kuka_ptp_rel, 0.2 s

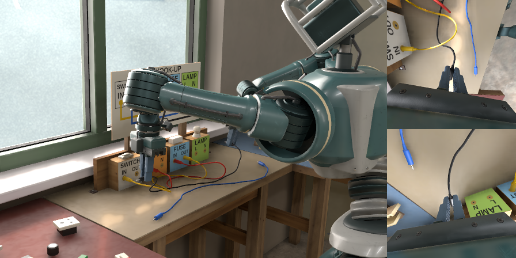R joints 110 47 -124 106 -99 62 -108, 512 -247 79, 30 -6 -95, 21 98 1, 10. L joints 108 46 -118 101 -82 75 -50, 470 236 87, 1 4 -100, -98 19 0, 10. Torso joints 301. Base. Camera -407 1124 554, 60 -76 -25, -78 -63 3

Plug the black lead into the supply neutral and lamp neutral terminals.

R: PTP_REL {A1 -2.16, A2 -1.62, A3 0.67, A4 -3.52, A5 1.01, A6 -2.78, A7 -9.15}
R: GRIP(0.3)
L: PTP_REL {A1 -1.42, A2 -4.59, A3 2.38, A4 -1.99, A5 0.40, A6 -0.03, A7 -10.71}
L: GRIP(0.0)
